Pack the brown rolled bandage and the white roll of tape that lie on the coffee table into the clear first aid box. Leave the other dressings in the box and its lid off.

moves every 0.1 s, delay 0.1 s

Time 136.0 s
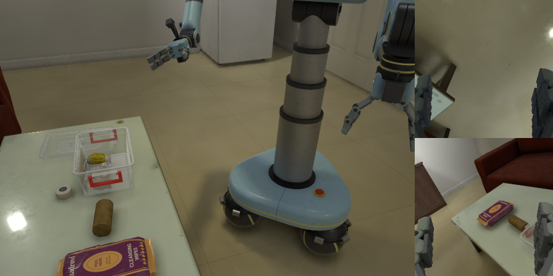C530 R466585525472507404409530529104e496520630 L589590403501600500590500455104e622558470

hold
R500501500 L500501500
R500505500e500505500 L500505500e500505500
R500510500e499509499 L500511501e500512500
R500515501e498513499 L500516501e500518500
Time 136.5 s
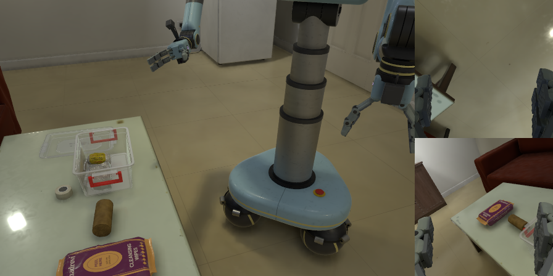C530 R466586525472507404409531529104e496521630 L589591403501600500590500455104e622558470

R501519501e499517499 L500519500e500521499
R501524500e501522498 L501523500e500523499
R500527500e504526498 L501527500e501524500
R500526500e503524498 L500527500e500524501
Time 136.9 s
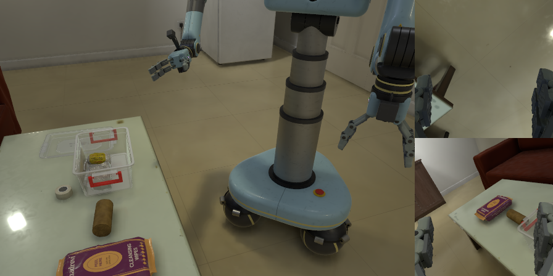C530 R467596525472507404409531529104e497529629 L589601403501600500590500455104e622567470

R500522500e499520498 L500525501501500500500e500523500
R500521500e497517498 L500525501e500523500
R500521500501500500500e497518498 L501527502501500499500e500524500
R500521500e498518498 L502529503502500499500e500524501
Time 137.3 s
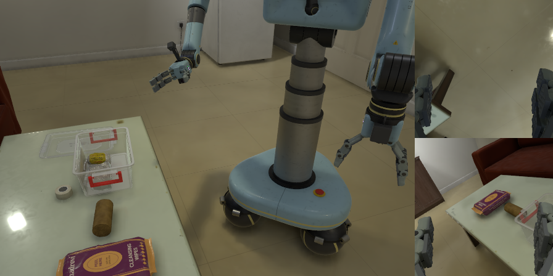C530 R467606525472507404409531529104e497539628 L589613403501600501590500455104e622578470

R500520500e498517498 L501527503502500499500e500523501
R501520500e499519498 L502528503e500523501
R501520500e498518498 L501527503502500499500e500523501
R500520501e498518497 L502529503502500499500e500524500
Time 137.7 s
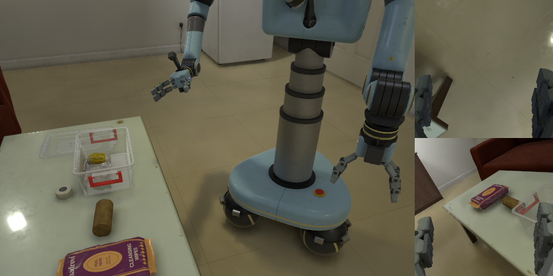C530 R467615525472508404409530529104e496547627 L589625405502600504590500455104e622588471

R500519500e497517497 L502528503502500499500e500524501
R500520500e498518497 L502529504502500499500e501524501
R500520500e498518497 L502529504502500499500e500524501
R500522500e499520497 L502531504502500499500e501524501
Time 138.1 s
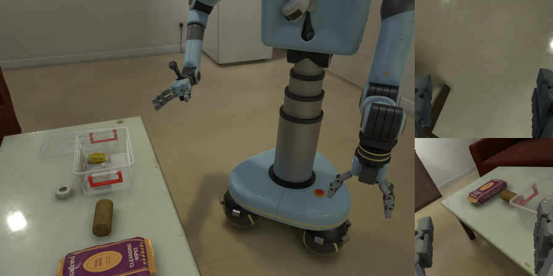C530 R467624525472508404409530529104e495555626 L590638406504600507590500455104e622598471

R500520500e498519497 L502530504502500499500e501524501
R500520501e498518497 L502529504502500499500e501524501
R500520500e498518497 L502530505502500499500e501524501
R500520500e498518497 L503530505503500499500e501524501
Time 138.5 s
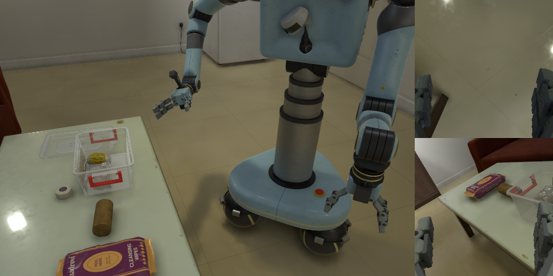C530 R467632525472508404409530529104e494563625 L591649408505599510590500455104e622608471

R500519500e497517497 L503529505503500499500e501524501
R500517500e495515496 L502525504502500499500e500524501
R500513500499500500500e491511496 L501520504501500499500e499523501
R500507500e494507497 L501513502e500515500
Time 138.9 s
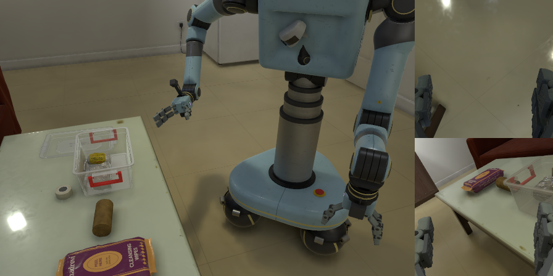C530 R466641525472508404409530529104e493570623 L592663410507599514590500455104e623619472

R500502499
hold
L500501501501500500500
hold
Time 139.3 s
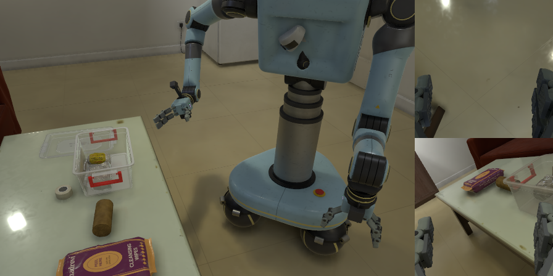C530 R466642525472507404409531529104e491572622 L592665410507599514589500455104e622623472

hold
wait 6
R498498495499501495500
R495497488499502488500
R492495481497505480500
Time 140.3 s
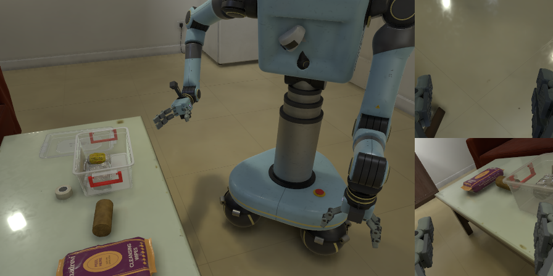C530 R466642524471507404410533529104e491572622 L592665410507599515590500455104e623622472

R491494477496507472500
R491494477495508466500
R491494477494509464500
R491494479493511464500
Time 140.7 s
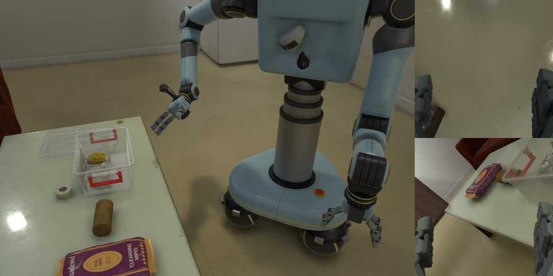C530 R462640515467514407433567534104e485571619 L592665410507599515590500455104e622622472

R492495481493512465500
R493495481492513465500
R493496482492513465500
R492496483491514466500
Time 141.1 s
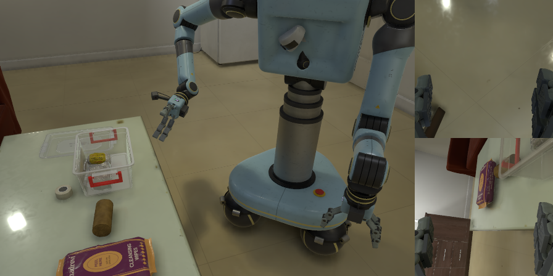C530 R458638506461523411484594531104e479570615 L592665410507599515590500455104e622622472

R492496483491515466500
R493496483490516466500
R493497483490516467500
R492496483490517468500
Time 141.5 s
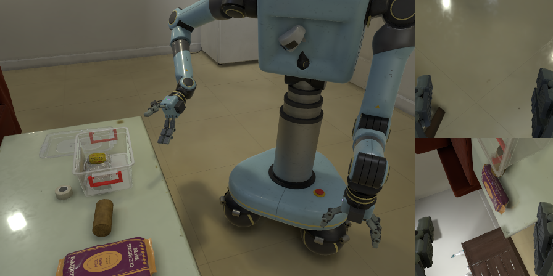C530 R455636498456532416539591515104e475572612 L592665410507599515590500455104e622622472

R492496482489518468500
R491496480489519469500
R490496478489519470500
R488496472488518470500
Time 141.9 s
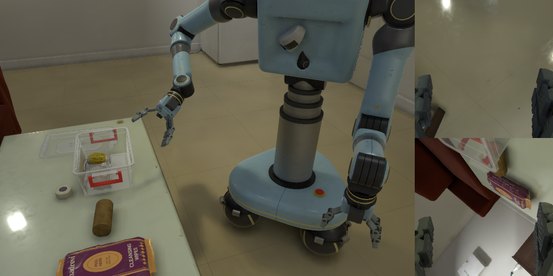C530 R451635490451541423577562485104e476580608 L592665410507599515590500455104e622622472

R485495466488516470500
R483495462487514469500
R483496461486513468500
R484498464487513467500
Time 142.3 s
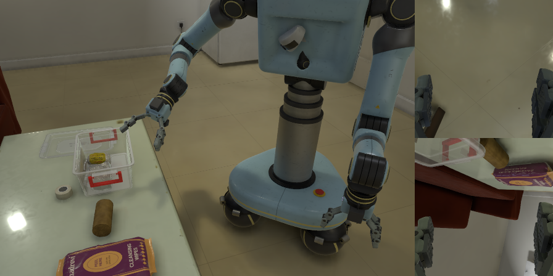C530 R444633476453549427588518456104e479595597 L592665410508599515590500455104e622622472

R486499468488513467500
R487500472489514466500
R488501475490515466500
R488502477491516466500
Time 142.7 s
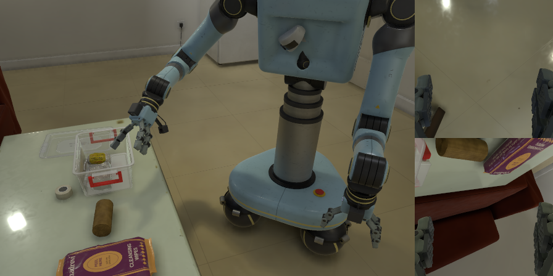C530 R438633462464556425573466440104e477604582 L592665410508599514589500455104e622622472

R489502479492517467500
R490503480494518467500
R490505481495518467500
R491507483496518467500
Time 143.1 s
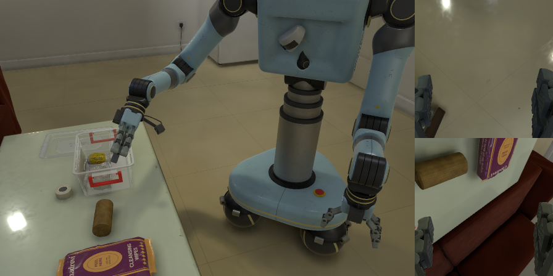C530 R433634452474562426529432433104e476608568 L592665410508599515590500455104e622622472

R492508485497519467500
R492509486498520468500
R493511487499521469500
R493513488500522469500
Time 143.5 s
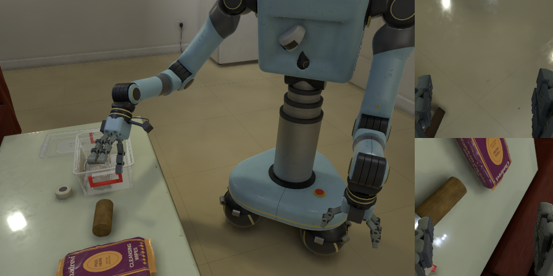C530 R430638445485568428473427437104e475609556 L592665410508599515590500455104e622622472

R493515489501522469500
R493519491502523470500
R494523492503524471500
R495526495504522474500
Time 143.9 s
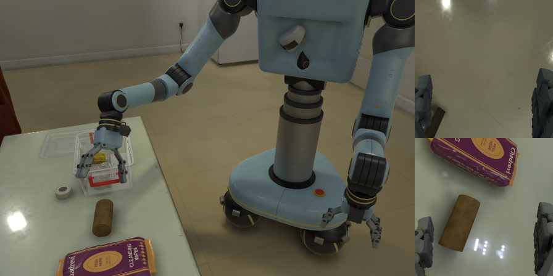C530 R426645440495573432425453455104e474609544 L592665410507599515590500455104e622622472

R496527497504520478500
R497523500503515484500
R498517501502509490500
R498508501501504496500
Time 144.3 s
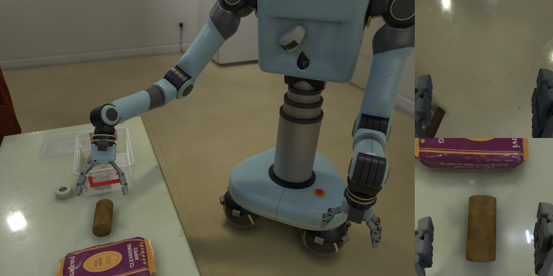C530 R425656438501578437404484479104e475608536 L592665410507599515590500455104e622623472

hold
hold
hold
hold
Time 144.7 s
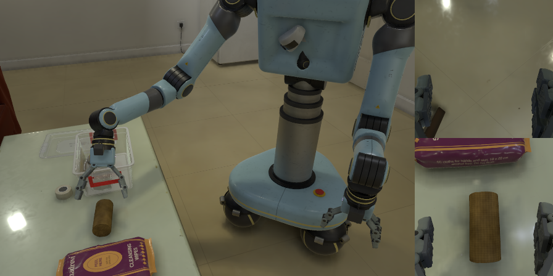C530 R424658439502578438402488482104e475608535 L592665410507599515590500455104e623622472

R500506497500500500466
R500514494
R499523491501500501500
R498528489
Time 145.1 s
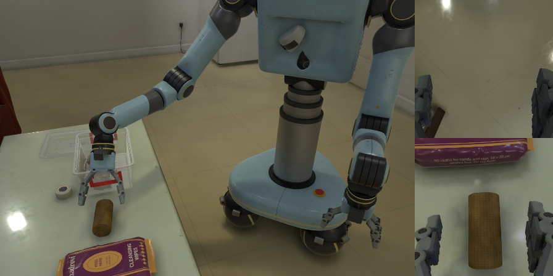C530 R424662437502578438402488482084e476608532 L592665410507599515590500455104e623622472

R498528490
R499525492
R500519495
R500513497
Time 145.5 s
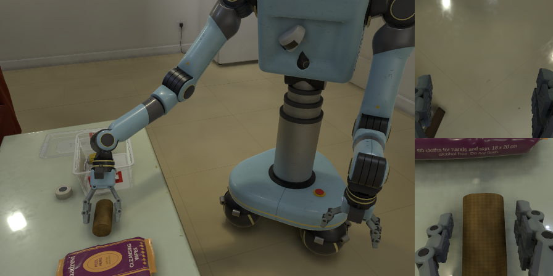C530 R424674433502578438402488482070e477605522 L592665410507599515590500455104e622623472

R500506499
hold
hold
R500500501500501500469
hold
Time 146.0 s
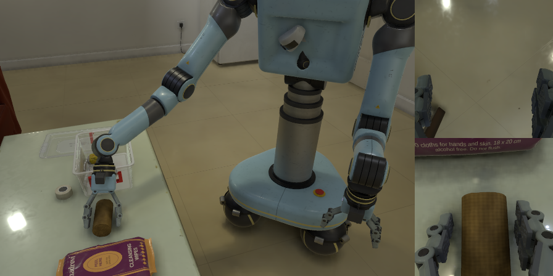C530 R424677432501578438402488482070e477604519 L592665410507599515590500455104e623622472

hold
hold
R500499500
hold
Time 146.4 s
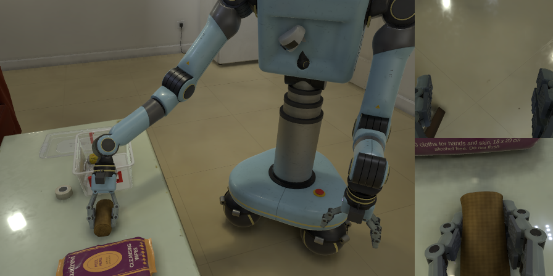C530 R423677432501578438402488483041e477604520 L592665410507599515590500455104e623622472

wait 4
R500499500
hold
hold
R500490501
R500481502500499502500
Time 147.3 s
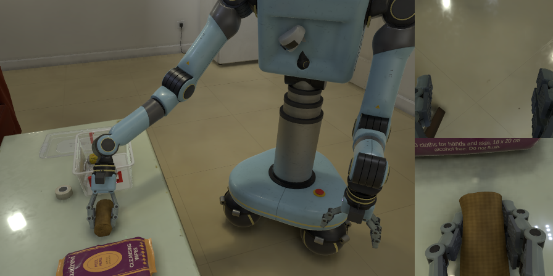C530 R423677432501578438402488483040e477604519 L592665410507599515590500455104e623622472

R498473508500494509500
R496469514501489517500
R496467517502486523500
R496469517503484526500
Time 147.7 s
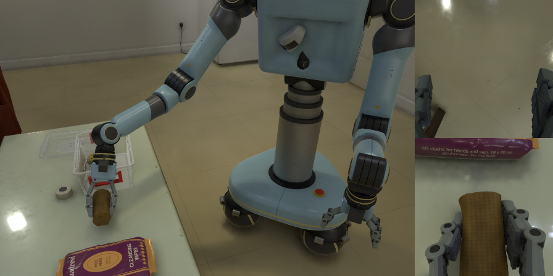C530 R422666436495579439407475475040e477608529 L592665410507599515590500455104e623622472

R496472517505483527500
R496476516508483527500
R495479516510483526500
R495482517511482525500
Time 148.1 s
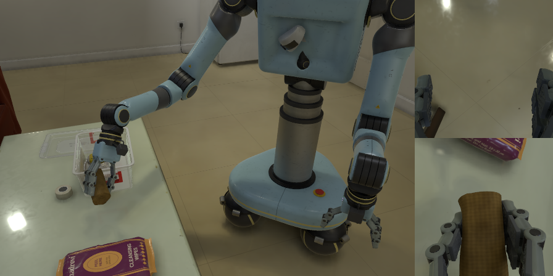C530 R421654443479579442432446451040e478612541 L592665410507599515590500455104e623622472

R495484519513482525500
R495486520515483524500
R495489520516483522500
R494491519517483522500
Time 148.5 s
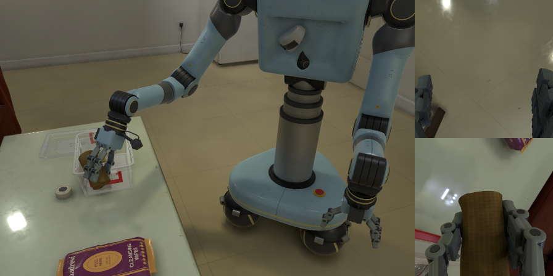C530 R419647451464579450470439426040e479612548 L592665410507599515590500455104e623622472

R495494518519483521500
R496495518521484519500
R496496519522484517500
R495496519523483516500
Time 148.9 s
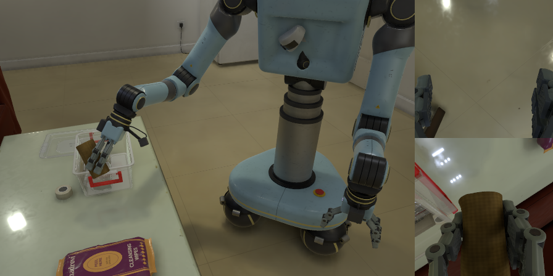C530 R417644458453579459503455411040e480613551 L592665410507599515590500455104e623622472

R495498519524483515500
R496499520525483513500
R496499521526483511500
R495499522527483509500
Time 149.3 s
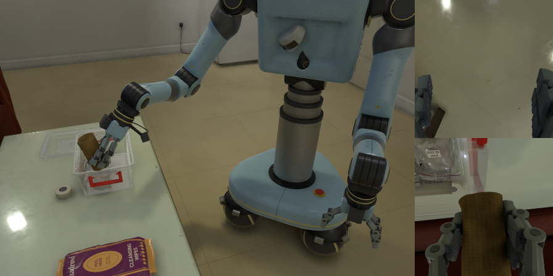C530 R415643467443579475537497407040e481614552 L592665410507599515590500455104e623622472

R496501522527483508500
R496501522527483506500
R496501523528484504500
R496501523528484502500
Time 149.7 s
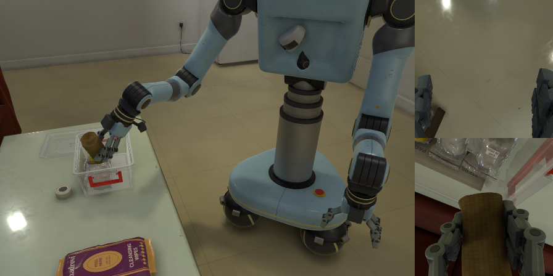C530 R413643477439579492557536427040e481614552 L592665410507599515590500455104e623622472

R496502524528483500500
R496502524528483498500
R496502524528483496500
R496501525527483494500
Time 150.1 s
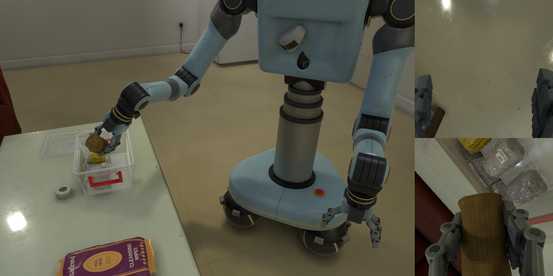C530 R412643487439579509572560464040e480613552 L592665410507599515590500455104e623622472

R496500526527483492500
R496501526526483491500
R496501527525483489500
R496501529524483487500
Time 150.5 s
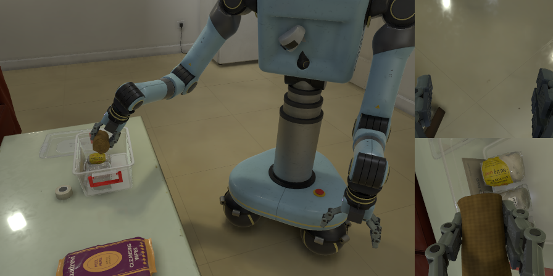C530 R410644498444579525582556508040e478611553 L592665410507599515590500455104e623622472

R495501530523483485500
R495502531522483484500
R495502533520484484500
R496502533518486484500
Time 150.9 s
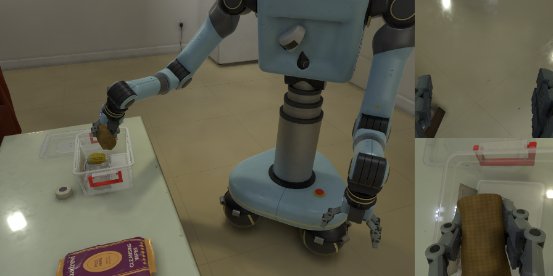C530 R408644511453579539585528545040e473607558 L592665410507599515590500455104e623622472

R496500527513489487500
R497500518507493492500
R499500510503497496500
hold
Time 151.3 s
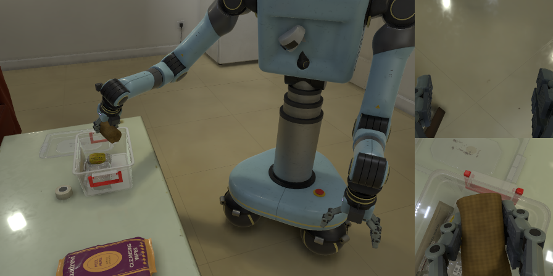C530 R406645522461579548579501562040e469603564 L592665410507599515590500455104e623622472

hold
hold
R502506500500503500500
R505514501500507500500
R507523502500513500500
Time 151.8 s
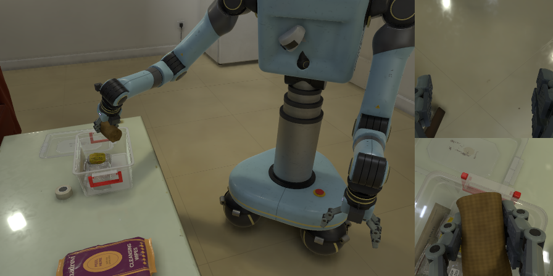C530 R406646523463579549579500561040e469603563 L592665410507599515590500455104e622622472

R509528503500518501500
R509530503500518501500
R508529502500515500500
R505527501500508500500
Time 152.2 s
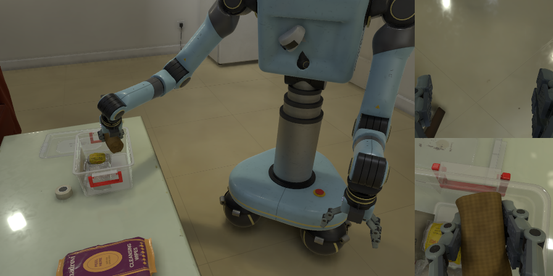C530 R410658524475579556591500541040e472608555 L592665410507599515590500455104e622623472

R503525500
R501521500
R501517500
R501513500
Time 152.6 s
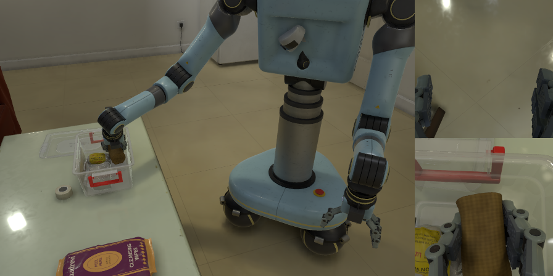C530 R411669525479579558594500534040e475610550 L592665410507599515590500455104e622623472

R500510500
R500506500
R500503499500500500512
R499500499
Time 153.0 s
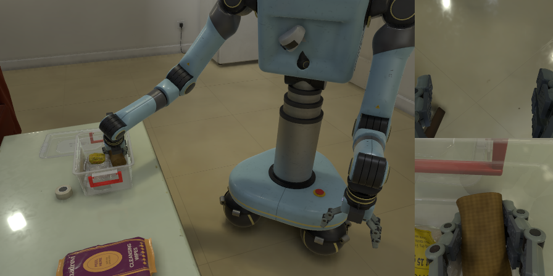C530 R411674525479579558594500535040e476611548 L592665410507599515590500455104e623622472

R498500499
hold
hold
R500499500
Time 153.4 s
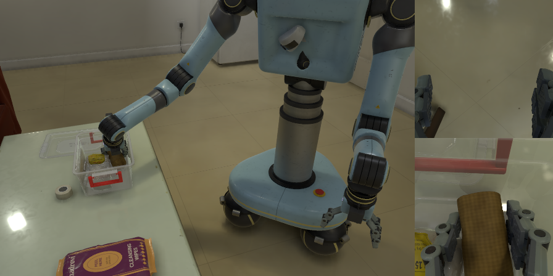C530 R411674525479578558594500534052e476610547 L592665410507599515590500455104e623622472

hold
hold
hold
R500492501
R500483501
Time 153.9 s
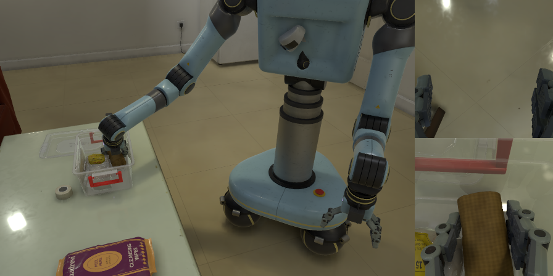C530 R411674524479579558594500535052e476610547 L592665410507599515590500455104e623622472

R499472500
R498464499499499500500
R495456498499492500500
R491450496500484500500
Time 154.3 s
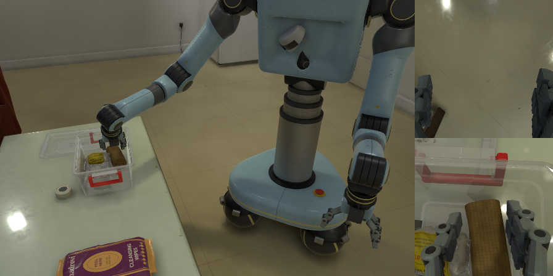C530 R410663524478579557594501535052e474609552 L592665410507599515590500455104e623622472

R487449489499481501500
R485453481497485502532
R484466476491501505500
R485479473484517507500
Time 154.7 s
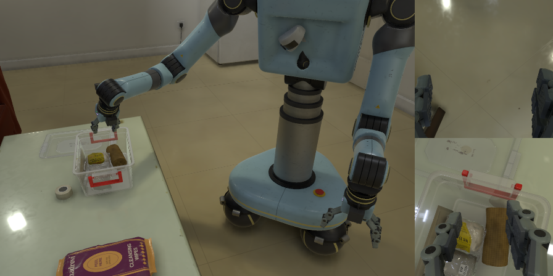C530 R406642519464580548583503556054e468603559 L592665410507599515590500455104e623622472

R486488473481524507500
R488492474481526507500
R489494475482527506500
R490494476482527505500
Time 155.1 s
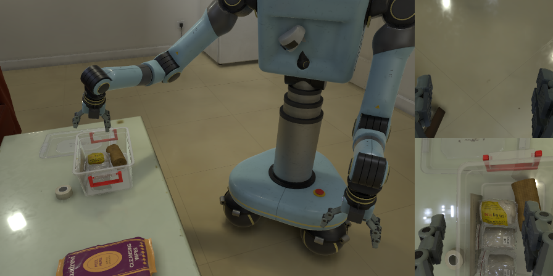C530 R399636508468587538594523525084e463599550 L592665410507599515589500455104e622622472

R490494477482527504500
R490495477483528504500
R490495477484528503500
R490494478484528502500
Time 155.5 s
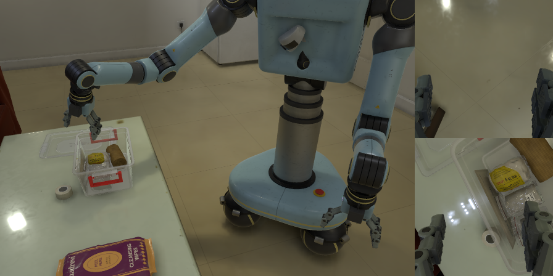C530 R395634498475593526592531477084e461595542 L592665410507599515590500455104e622622472

R490494478484529501500
R490494476485529500500
R490494475486529498500
R489493474487529498500
